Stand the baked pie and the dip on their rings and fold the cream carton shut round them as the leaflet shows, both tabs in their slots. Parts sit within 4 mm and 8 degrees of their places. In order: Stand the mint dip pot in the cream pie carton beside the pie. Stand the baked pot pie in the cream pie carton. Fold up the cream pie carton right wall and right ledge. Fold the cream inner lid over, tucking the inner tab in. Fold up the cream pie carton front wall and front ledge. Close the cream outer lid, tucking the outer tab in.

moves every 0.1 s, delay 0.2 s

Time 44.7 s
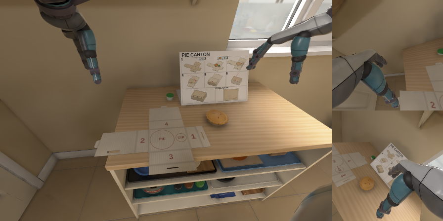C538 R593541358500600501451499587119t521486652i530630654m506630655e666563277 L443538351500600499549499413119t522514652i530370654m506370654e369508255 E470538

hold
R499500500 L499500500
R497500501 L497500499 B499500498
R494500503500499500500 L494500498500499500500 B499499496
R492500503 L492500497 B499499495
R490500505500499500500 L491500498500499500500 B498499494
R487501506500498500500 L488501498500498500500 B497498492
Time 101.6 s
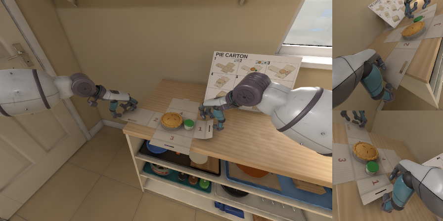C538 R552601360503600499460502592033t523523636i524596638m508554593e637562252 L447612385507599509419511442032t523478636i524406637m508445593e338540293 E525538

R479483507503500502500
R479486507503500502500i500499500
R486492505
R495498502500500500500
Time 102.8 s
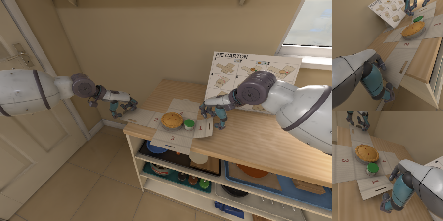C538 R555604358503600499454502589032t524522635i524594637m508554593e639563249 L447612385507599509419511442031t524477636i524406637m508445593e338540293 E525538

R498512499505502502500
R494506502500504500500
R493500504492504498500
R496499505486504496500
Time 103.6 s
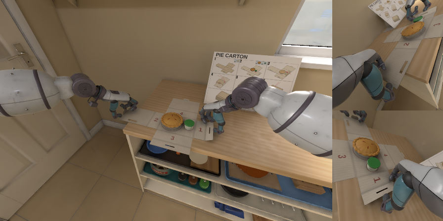C538 R554609359503598483463517591032t523522636i524593637m508554593e635563256 L447612385507599509419511442032t524478636i524406637m508445593e338540293 E525538

R498498503487511502500
R497498503489512502500
R497499502492513502500t502501500
R497499502495514502500
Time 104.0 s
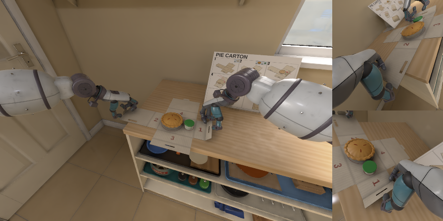C538 R553607359496594465477533591031t523522636i524593637m508554593e630560263 L447612385507599509419511442032t524478636i524406637m508445593e338540293 E525538

R497500501498513502500i499502500
R496501500502511503500t507502498
R495502500504512503500 Lt501500500
R495503501505513503500t510503497i500499500
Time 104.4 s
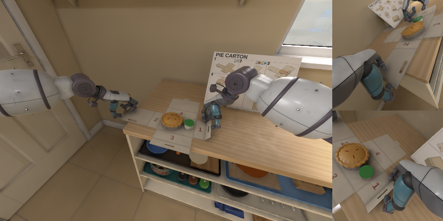C538 R552607360487593465491534593034t517521637i524595638m508555592e630561262 L447612385507599509419511442031t522477636i524406637m508445593e338540293 E525538

R495504502506512503500t511504497m501499501e506505491 Lt503500500
R495506502507510503500t511504497m501499502e507506489
R497503503511507501500t507502499e507507488 Lt503500500
R499498504514507500500t505501499
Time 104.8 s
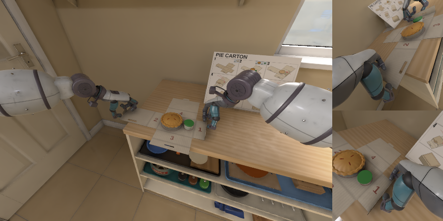C538 R550608361479595476504525597030t526524634i524594637m509554593e633563258 L447612385507599509419511442032t523478636i524406637m508445593e338540293 E525538

R500498502515511499500t503500500m499501500
R500499501515516498500
R499500500513516498500t500499501
R497501499510513497500
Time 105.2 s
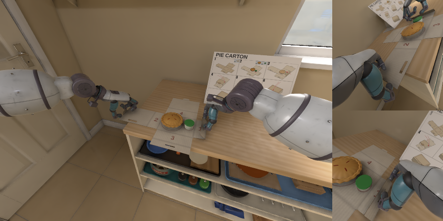C538 R550607363479598500520504598030t531524634i524594638m508554593e636567253 L447612385507599509419511442032t524478636i524406637m508445593e338540293 E525538

R496503498508510495500t499499502e497505503
R495503499507507494500t498499502
R495504500504504494500t497499502
R497505501500501494500t496499501 Lt500499500
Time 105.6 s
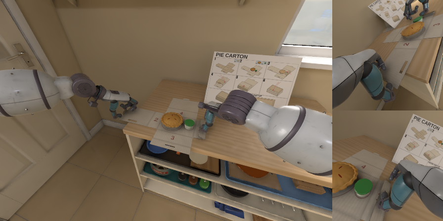C538 R549607363486598516534490593031t529523635i524594637m508555593e635570253 L447612385507599509419511442032t524478636i524406637m508445593e338540293 E525538

R498505501t496499500
R499502500499500498500t495499500
R503495499500500504500t495499500
R506488499501500510500 Lt500499499
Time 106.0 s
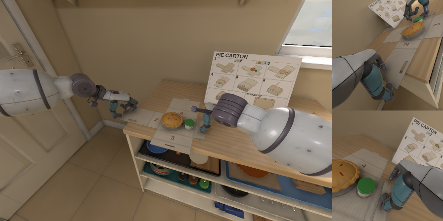C538 R548608364491598516535488593032t525523636i524594638m508555593e633570256 L447612385507599509419511442032t524478636i524406637m508445593e338540293 E525538

R511483498501500514500
R515482495501499515500e518498472
R517491488500499516500t502500500
R516502481499499515500
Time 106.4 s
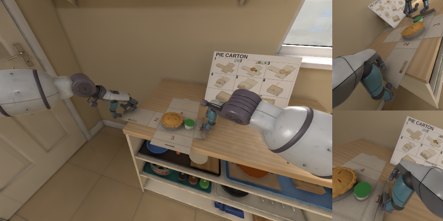C538 R552602362474595517536493593032t521522636i524594638m508555593e638570247 L447612385507599509419511442031t524477635i524406637m508445593e338540293 E525538

R507513475
R496517475 Lt500501500
R491518484
R494516495e499505498 Lt500501501
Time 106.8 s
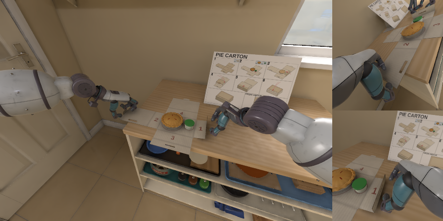C538 R554606353462591516535498594032t523522636i524594638m508555593e643575234 L447612385507599509419511442031t524477635i524406637m508445593e338540293 E525538

R497510500
hold
hold
R500501504500499499500t500501500 L501500501
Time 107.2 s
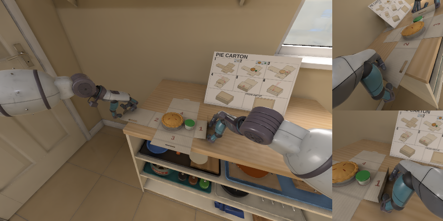C538 R552610352462591516535498594032t524522636i524594638m508555593e643576234 L447612385507599509419511442032t524478636i524406637m508445593e338540293 E525538

R498501507 L502500502500499500500
R497501506500499500500 L502501502
R495499503
R495495502
R493490502 Lt500499499
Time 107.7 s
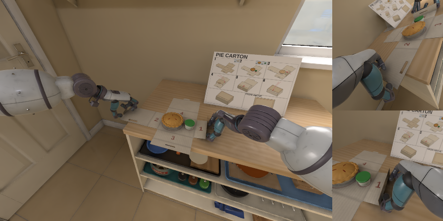C538 R552610354462591515534498594031t523523636i524594638m508555593e642576236 L448612386507599509420511441032t524478636i524406637m508445593e339540294 E525538

R491487503t502500500 Lt501499499
R489485503500500501500 L501500500500500499500
R488485504501500505500t503499500 L502499499501500498500
R487487504503500508500 L502499499502500498500t503499499
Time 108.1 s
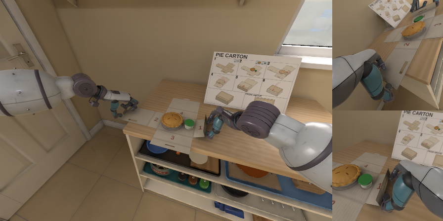C538 R549606355462591515534498594031t522523635i524594637m508555593e641575239 L448612386507599509420511441032t522478636i524406637m508445593e338540294 E525538

R488491503502501507500 L502497499
R489494503501501504500e497501505 L501493499
R490497503 L502482500t502499500
R492498503 L504470499499500501500
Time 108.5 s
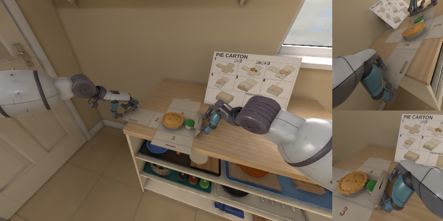C538 R544600356454587518534499594032t524522635i524594638m508555593e640576241 L448611386509599511420513442031t524477635i524406637m508445593e338539293 E525538

R494498502 L508460498t501500501
R496499501 L513456496
Rt500500501 L519455494
L523457492t499500500
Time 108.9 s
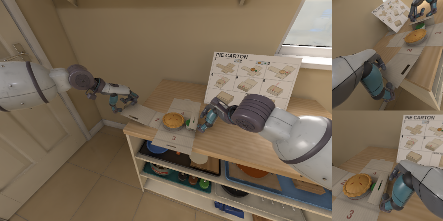C538 R540600357454587518534499594032t525522635i524594638m508555593e638576243 L451598385508599510420512442031t525477635i524406637m508445593e338538293 E525538

L529460490
L533464489500498499500
Rt499500500 L533471490500492496500
L530477491501485494500
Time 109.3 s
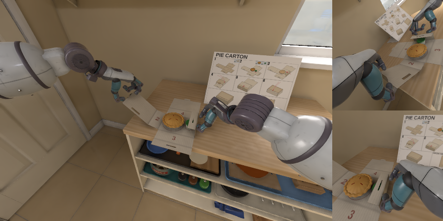C538 R540600358454587518534499594032t525522636i524594637m508555593e638576243 L461580381508599510420512441031t524478636i524406637m508445593e342538300 E525538

L525486492501481492500e506497510
L520492494500480491500e506497509
L515497496498479491500e506498509
Rt500500499 L512502497496479492500
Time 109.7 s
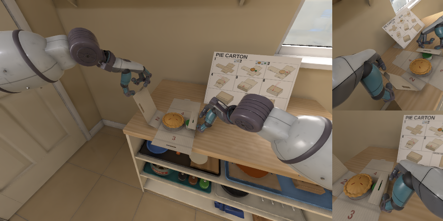C538 R540600358454587518534499594032t523522636i524594638m508555593e638577243 L474571378514598513436519425031t524478636i524406637m508445593e345537304 E525538

R500499501 L509504498494480492500
L507506498492482493500
Rt501500500 L508510499489489494500
L509516500485496493500
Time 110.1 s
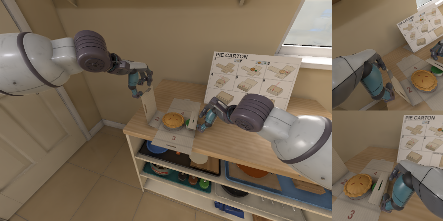C538 R540600358454587518534499594032t523523635i524594638m508555593e638576243 L478571376522597511464518408031t524478636i524406637m508445593e348537308 E525538

Rt501499500 L507530502485501490500
L504543502489504487500
L498551503494503491500
L493552503498501496500
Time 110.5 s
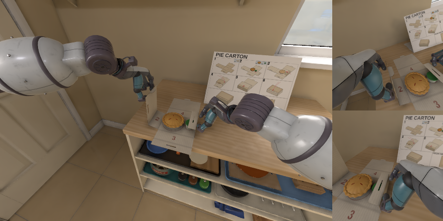C538 R540600358454587518534499594032t524522635i524594638m508555593e638576243 L483584375536593491469502405031t524478636i524406637m508445593e348540309 E525538

Rt500500501 L493549503
L495542502
L500521500
L505501498
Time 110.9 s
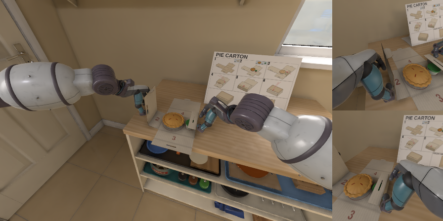C538 R540600358454587518534499594032t524522636i524594637m508555593e638576243 L481602376539591488469501405031t524478636i524406637m508445593e347543307 E525538

L509489496e503495505
L511486496
Rt501501500 L514484495501500501500
L517486494500500502500
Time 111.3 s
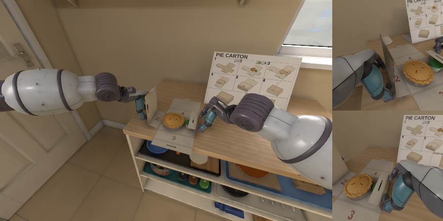C538 R540600358454587518534499594032t524522636i524594637m508555593e638576243 L483602375539591489469502405031t523477636i524406637m508445593e349542309 E525538

L522486493501500502500
L527488492501500503500
L530492490501500503500
L531496490501500503500t501501500
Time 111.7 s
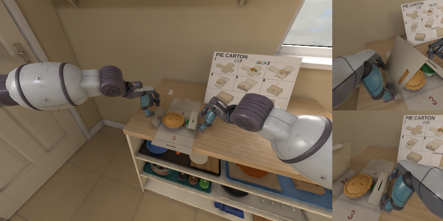C538 R540600358454587518534499594032t524523636i524594638m508555593e638576243 L491596373537592490469502405031t523477636i524406637m508445593e354542315 E525538

L529501490
Rt500500499 L525503491500500501500
L515502495
L505501498
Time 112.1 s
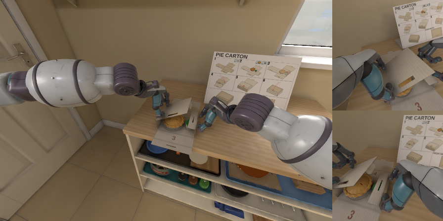C538 R540600358454587518534499594032t524523636i524594637m508555593e638576243 L503595368534594491469502405032t524478636i524406637m508445593e363544325 E525538

Rt499500500
hold
Lt500499500
R502500500t500499501 L500502500t499499500
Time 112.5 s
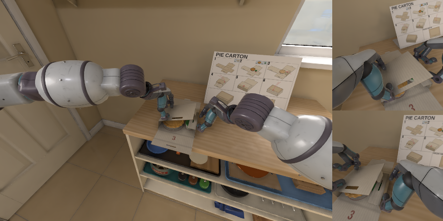C538 R540599358454587518534499594031t524523635i524594638m508555593e638576243 L505596367533594491469502405032t524478636i524406637m508445593e365545326 E525538

R503500499 L500503500
R503500499 L500503501
R502500499 L499503501e501498500
Le500496500
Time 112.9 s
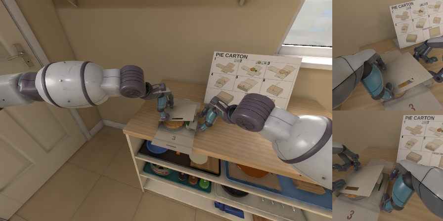C538 R541599357454587518534499594032t523522636i524594638m508555593e639576242 L505596367533594491469502405031t524477635i524406637m508445593e365545325 E525538

Rt501500500
hold
hold
hold
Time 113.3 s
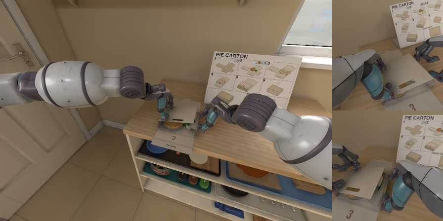C538 R541599357454587518534499594032t523522636i524594637m508555593e639576242 L505597367533594491469502405031t524477635i524406637m508445593e364544325 E525538

R501501499 L500501500t500501500
R502501499
R502500499 Lt500501501
R502500500 L501501500
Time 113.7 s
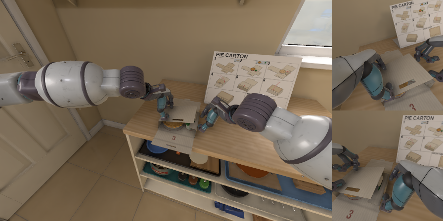C538 R542599357454587518534499594032t524522636i524594638m508555593e639576242 L505597368533594491469502405031t524477635i524406637m508445593e364544325 E525538

hold
hold
hold
hold
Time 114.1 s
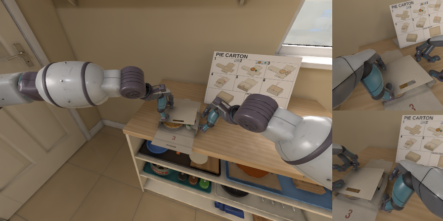C538 R542599357454587518534499594032t524522636i524594638m508555593e639576241 L505597368533594491469502405032t524478636i524406637m508445593e365544326 E525538

R501500499
Lt500500499
hold
R500500500
